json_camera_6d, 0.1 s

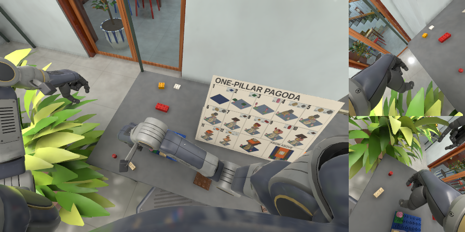R -167 116 586, 0 51 86, -88 -41 24, 32, tips 15 14 124, 15 79 125, 6 43 74, -10 40 66, -22 39 59. L -353 -80 561, 0 50 87, -40 79 -46, 23, tips 15 -20 124, 15 -73 125, 6 -44 74, -10 -40 66, -21 -39 60. Base. Camera 644, 0 -51 -86
{"right": {"position": [-0.167, 0.116, 0.586], "rotation": [-0.480, 0.755, -0.447, -0.877, -0.415, 0.241], "gripper": 0.032, "thumb": [0.015, 0.014, 0.124], "index": [0.015, 0.079, 0.125], "middle": [0.006, 0.043, 0.074], "ring": [-0.010, 0.040, 0.066], "little": [-0.022, 0.039, 0.059]}, "left": {"position": [-0.353, -0.080, 0.561], "rotation": [0.915, 0.352, -0.199, -0.404, 0.791, -0.459], "gripper": 0.023, "thumb": [0.015, -0.020, 0.124], "index": [0.015, -0.073, 0.125], "middle": [0.006, -0.044, 0.074], "ring": [-0.010, -0.040, 0.066], "little": [-0.021, -0.039, 0.060]}, "base": [0.000, 0.000, 0.000]}

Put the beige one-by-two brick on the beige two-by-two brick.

{"right": {"position": [-0.173, 0.168, 0.578], "rotation": [-0.618, 0.676, -0.401, -0.786, -0.533, 0.312], "gripper": 0.032, "thumb": [0.015, 0.014, 0.124], "index": [0.015, 0.079, 0.125], "middle": [0.006, 0.043, 0.074], "ring": [-0.010, 0.040, 0.066], "little": [-0.022, 0.039, 0.059]}, "left": {"position": [-0.353, -0.080, 0.561], "rotation": [0.913, 0.356, -0.198, -0.408, 0.790, -0.457], "gripper": 0.023, "thumb": [0.015, -0.020, 0.124], "index": [0.015, -0.073, 0.125], "middle": [0.006, -0.043, 0.074], "ring": [-0.010, -0.040, 0.065], "little": [-0.021, -0.039, 0.059]}, "base": [0.000, 0.000, 0.000]}
